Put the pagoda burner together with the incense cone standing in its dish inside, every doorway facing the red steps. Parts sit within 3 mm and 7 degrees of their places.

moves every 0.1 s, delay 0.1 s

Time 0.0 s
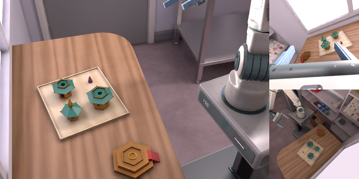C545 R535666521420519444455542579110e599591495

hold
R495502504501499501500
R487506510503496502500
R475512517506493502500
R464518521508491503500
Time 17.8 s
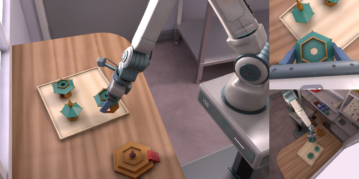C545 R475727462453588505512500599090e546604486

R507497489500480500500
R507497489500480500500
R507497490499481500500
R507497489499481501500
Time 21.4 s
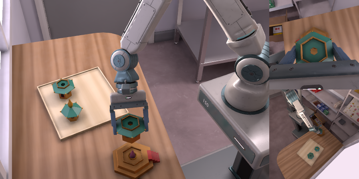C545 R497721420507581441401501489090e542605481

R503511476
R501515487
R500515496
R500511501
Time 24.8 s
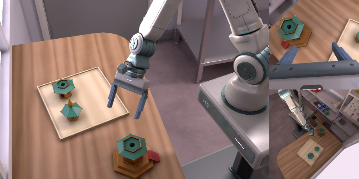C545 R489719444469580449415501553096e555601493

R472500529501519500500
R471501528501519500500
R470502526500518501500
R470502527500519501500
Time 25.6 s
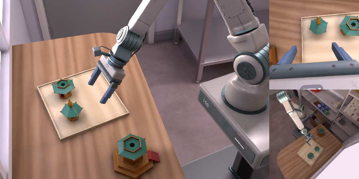C545 R464721467447580474457501590096e551606498

R469503524500519500500e485512502
R468504521500518500500e483512499
R468505522500518500500e482514500
R468504523500519501500e481515499
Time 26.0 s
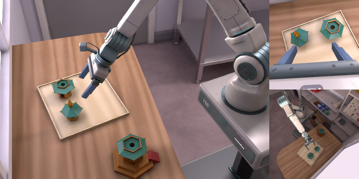C545 R451723477442580490483501599096e544612500

R469504521500519501500e481515497
R471504520501517500500e482515496
R478502515501512500500
R487501510500508501500
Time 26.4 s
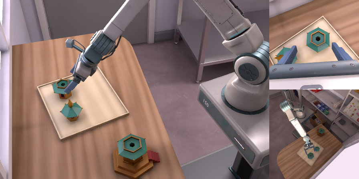C545 R439725485440580504507501600096e536618499

R495500505500504501500
R498500502
hold
hold
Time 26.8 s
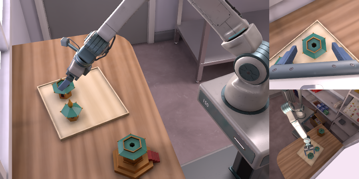C545 R434725489441580510518500598096e534620499

R494509501500500500494
R488519502
R486525501500500500496
R489523501
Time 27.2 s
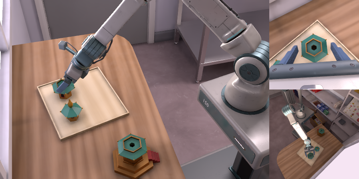C545 R431731490441580510518500598086e531624499

R494519501
R497514501
R499509500
R500504500
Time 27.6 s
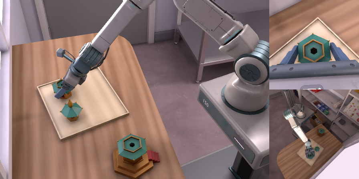C545 R428738490441580510518500598086e526631500

R500502500
hold
hold
R500500500500500500494
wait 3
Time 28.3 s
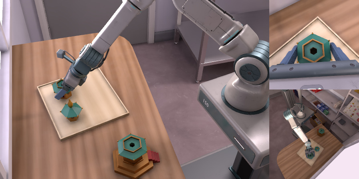C545 R428739490441580510518500598086e526632500

hold
R500500500500500500494
hold
R500500500500500500494
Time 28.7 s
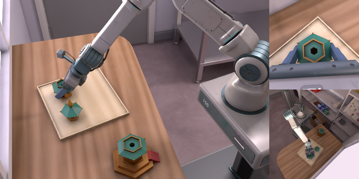C545 R428739490441580510518500598080e526632500

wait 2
R500494500
R502488499500499500500
R508482493500493500500
R516479488500487500500
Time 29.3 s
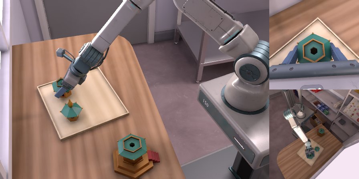C545 R429737490441580510517500599080e527630500

R521482484500482500500e519480505
R525488482500481500500
R527493481500481500500
R527494480500481500500
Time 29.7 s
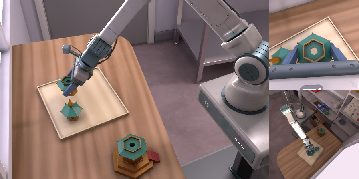C545 R437730484440580496494500600080e534622501

R527495480500480500500e507477473
R528495480500480500500e505477469
R528494479500481500500e507482479
R528494480500481499500e509487489
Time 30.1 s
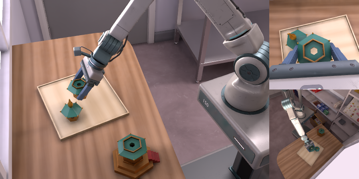C545 R448728475443580479465500594080e538613494

R528495480500481499500e509490492
R528495479500481499500e508490492
R527493478499481500500e508491493
R526493479499481500500
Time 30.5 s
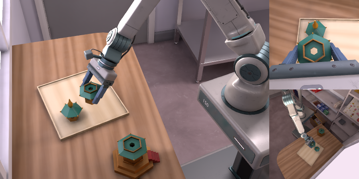C545 R460725466452580464440500580080e542608490

R526493479500481500500
R526493479500481500500
R526493478500481500500
R525493478500480500500
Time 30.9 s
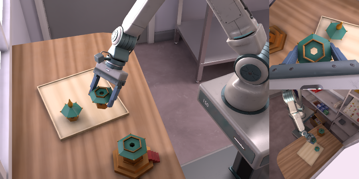C545 R470722458462580453423500563080e546605487

R524492477500480499500
R525492477500481499500
R524492476500481500500
R523492476499481500500
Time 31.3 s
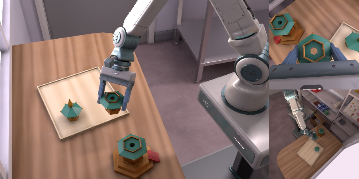C545 R482719447479580444406501535080e548602483

R521492475499481500500
R520491475500481500500
R518491476500482500500
R516492478500483499500
